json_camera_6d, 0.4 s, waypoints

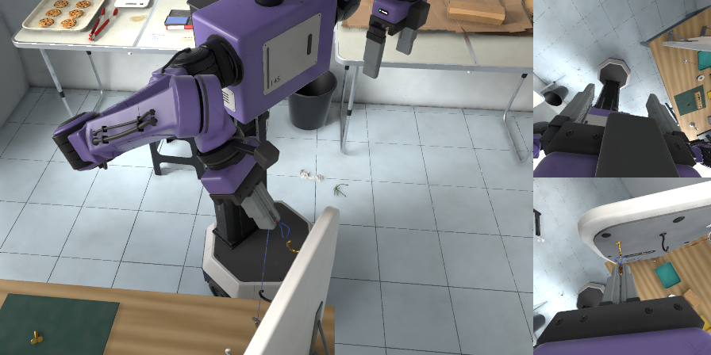R 1 62 687, 45 75 49, -46 67 -59, 5. L 222 -220 819, 1 66 75, -71 53 -46, 94. Camera 1077, -1 -66 -75
{"right": {"position": [0.001, 0.062, 0.687], "rotation": [0.767, -0.037, -0.641, -0.460, 0.666, -0.588], "gripper": 0.005}, "left": {"position": [0.222, -0.220, 0.819], "rotation": [0.705, 0.527, -0.475, -0.710, 0.533, -0.461], "gripper": 0.094}}

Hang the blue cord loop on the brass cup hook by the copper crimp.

{"right": {"position": [0.016, 0.074, 0.689], "rotation": [0.766, -0.041, -0.642, -0.459, 0.664, -0.590], "gripper": 0.006}, "left": {"position": [0.222, -0.219, 0.819], "rotation": [0.705, 0.527, -0.475, -0.710, 0.533, -0.461], "gripper": 0.094}}
